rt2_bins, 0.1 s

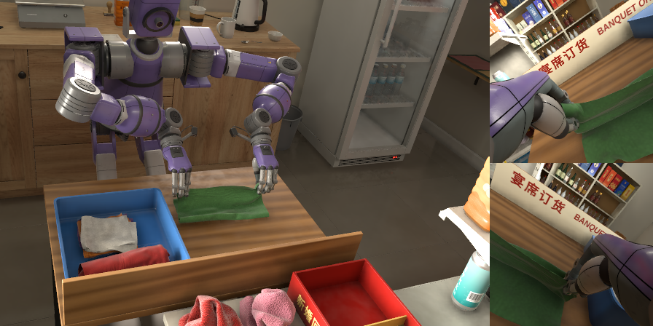R 498 32 58, 32 3 -95, 95 -6 32, 0, tips 14 40 126, 21 48 125, 3 48 126, -13 47 122. L 523 271 57, 32 -7 -95, -95 5 -32, 0, tips 16 -44 123, 21 -56 125, 5 -52 124, -12 -50 122. Base. Camera 1634 -404 927, -75 41 -52, 39 91 16

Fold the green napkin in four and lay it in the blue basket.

0 124 128 124 127 124 129 255 128 128 128 128 128 128 128 128 128 128 128 128 124 128 124 128 125 129 255 128 128 128 128 128 128 128 128 128 128 128 128 128 128 128
